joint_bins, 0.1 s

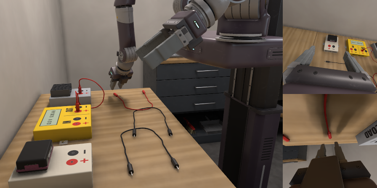R joints -2 33 64 88 -109 42 5, 354 -320 903, 18 -63 -76, 95 30 -2, 31. L joints 46 -11 45 138 128 48 7, 349 300 1137, 80 -1 -60, -3 -100 -1, 94. Torso joints 841. Base. Camera 467 794 1215, -20 -93 -30, -98 21 0

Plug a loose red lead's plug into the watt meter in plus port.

124 133 128 124 130 130 130 84 128 128 128 128 128 128 128 255 128 128 128 128
